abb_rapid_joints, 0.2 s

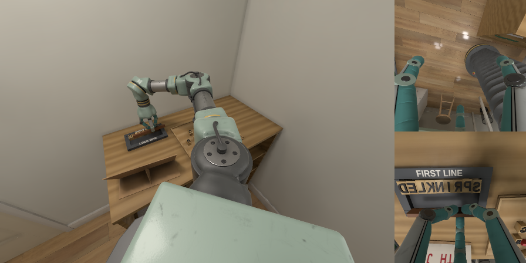R joints 88 73 -95 80 -119 102 -39, 448 -548 917, -4 3 -100, -97 -26 3, 11, tips 0 -13 145, 11 5 145, -14 8 146. L joints 103 39 -82 115 -117 124 -55, 424 161 1088, 0 0 -100, 0 -100 0, 142, tips 0 82 147, 71 -41 147, -71 -41 147. Torso joints 375. Base. Head -74 43. Camera 49 -82 1415, 20 -70 -68, -96 -27 0
T_ROB_R: MoveAbsJ [87.9,73.2,-95.3,80.3,-119.2,101.7,-39.4], vmax, fine, tool0;
T_ROB_R: g_MoveTo 11.3;
T_ROB_R: Set_thumb [0.0,-13.1,145.2];
T_ROB_R: Set_index [10.9,5.0,144.9];
T_ROB_R: Set_middle [-13.8,7.6,146.1];
T_ROB_L: MoveAbsJ [103.0,38.9,-82.3,115.1,-117.4,124.1,-55.1], vmax, fine, tool0;
T_ROB_L: g_MoveTo 142.1;
T_ROB_L: Set_thumb [0.0,82.0,146.6];
T_ROB_L: Set_index [71.1,-41.1,146.5];
T_ROB_L: Set_middle [-71.1,-41.0,146.5];
Set_torso [374.8];
Set_base [0.0,0.0,0.0];
Set_head [-74.0,43.0];

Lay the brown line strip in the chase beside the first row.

T_ROB_R: MoveAbsJ [87.4,69.4,-95.4,76.5,-118.5,101.0,-38.8], vmax, fine, tool0;
T_ROB_R: g_MoveTo 0.0;
T_ROB_R: Set_thumb [0.0,-11.2,144.4];
T_ROB_R: Set_index [8.0,5.0,144.0];
T_ROB_R: Set_middle [-8.8,4.4,144.0];
T_ROB_L: MoveAbsJ [102.9,38.9,-82.2,115.2,-117.4,124.2,-54.9], vmax, fine, tool0;
Set_base [0.1,0.1,0.0];
